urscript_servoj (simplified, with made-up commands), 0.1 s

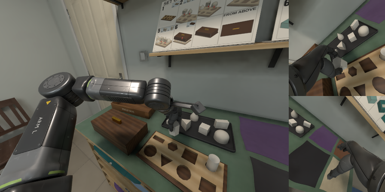R joints 140 65 -82 105 -86 100 -140, 440 -320 284, 0 0 -100, 100 0 0, 96, tips 15 -12 123, 21 106 124, 4 106 125, -13 107 122, -28 104 102. L joints 139 45 -110 121 80 -73 74, 487 153 122, 2 2 -100, -100 3 -2, 35, tips 14 -21 124, 23 -71 125, 6 -70 125, -10 -43 56, -22 -42 50. Torso joints 176. Base. Head 34 17. Camera 161 52 429, 72 54 -43, 56 -82 -10
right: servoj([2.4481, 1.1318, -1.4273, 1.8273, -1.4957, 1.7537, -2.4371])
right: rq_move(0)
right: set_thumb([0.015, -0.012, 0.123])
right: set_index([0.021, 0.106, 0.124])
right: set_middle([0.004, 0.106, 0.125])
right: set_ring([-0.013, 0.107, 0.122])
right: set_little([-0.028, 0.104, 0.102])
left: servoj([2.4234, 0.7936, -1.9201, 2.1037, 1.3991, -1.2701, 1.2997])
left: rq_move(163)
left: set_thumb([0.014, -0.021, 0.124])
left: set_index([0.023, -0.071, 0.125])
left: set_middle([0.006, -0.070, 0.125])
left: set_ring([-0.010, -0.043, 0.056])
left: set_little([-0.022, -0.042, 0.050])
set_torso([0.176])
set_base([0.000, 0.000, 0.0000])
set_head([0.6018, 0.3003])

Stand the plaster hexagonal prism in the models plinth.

left: servoj([2.4041, 0.8200, -1.9224, 2.1765, 1.3574, -1.2442, 1.3024])
left: rq_move(202)
left: set_thumb([0.016, -0.039, 0.120])
left: set_index([0.022, -0.062, 0.123])
left: set_middle([0.006, -0.060, 0.122])
left: set_ring([-0.010, -0.043, 0.055])
left: set_little([-0.021, -0.042, 0.051])
set_base([0.000, 0.000, 0.0006])
